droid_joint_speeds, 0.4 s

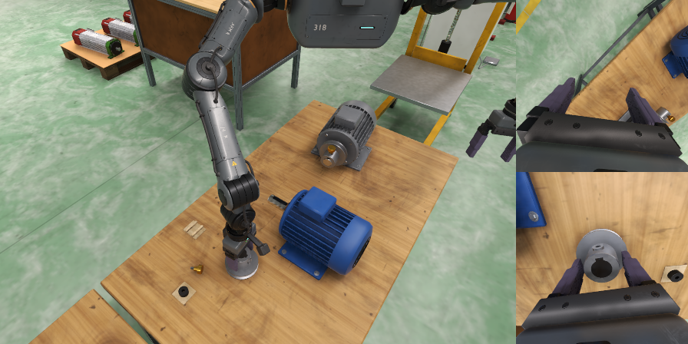R joints 72 27 -115 56 -54 4 -116, 550 -292 51, 0 0 -100, 86 -52 -1, 70. L joints -13 94 -1 126 -66 -2 -56, 351 405 284, 13 -13 -98, -3 -99 13, 94. Torso joints 652. Base. Camera 1057 -233 924, -70 -1 -72, -2 100 0

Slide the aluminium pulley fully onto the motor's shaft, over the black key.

[-0.04, -0.05, -0.01, -0.09, 0.03, 0.03, -0.02, 0.69, 0.01, 0.00, -0.01, 0.00, 0.00, 0.00, 0.00, 0.00, 0.000, 0.000, 0.000, 0.000]
